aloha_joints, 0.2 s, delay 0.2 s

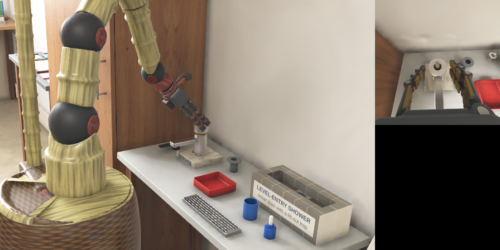R joints -35 15 23 113 -107 24 -43, 598 270 161, 67 -1 -74, -1 -100 0, 71. Torso joints 230. Base. Camera -379 -1190 810, 50 79 -36, 85 -53 3
[-0.618, 0.258, 0.395, 1.981, -1.865, 0.424, -0.758, 0.54, 0.230, 0.000, 0.000, 0.000]

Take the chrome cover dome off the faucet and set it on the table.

[-0.606, 0.289, 0.400, 1.964, -1.941, 0.430, -0.684, 0.35, 0.229, 0.000, 0.000, 0.000]
